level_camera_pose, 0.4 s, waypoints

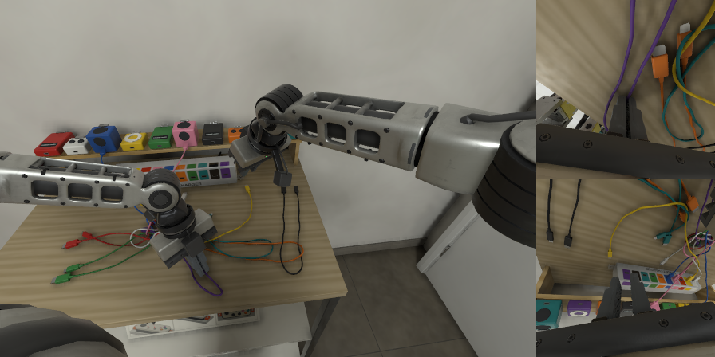R -46 343 414, -31 87 39, -78 0 -63, 15. L -145 487 249, 19 97 -18, 69 0 72, 2. Base. Head 25 42. Camera 504, 0 67 74, 100 0 0
R489586354469587539422500437015 L464622312519597482569500572002 B500500500 E500500

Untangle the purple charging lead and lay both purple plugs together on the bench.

L465621310519597482570500571000
